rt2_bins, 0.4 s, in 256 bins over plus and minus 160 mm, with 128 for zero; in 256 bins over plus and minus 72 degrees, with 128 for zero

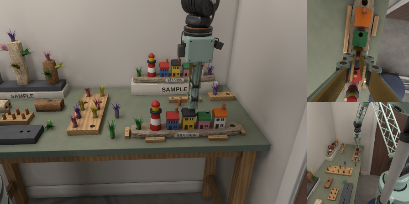R 740 -156 134, 0 0 -100, -73 -69 0, 10. Base. Camera 55 -567 544, 67 58 -46, 66 -76 -1

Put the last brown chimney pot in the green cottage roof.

0 128 128 130 128 128 128 222 128 128 128
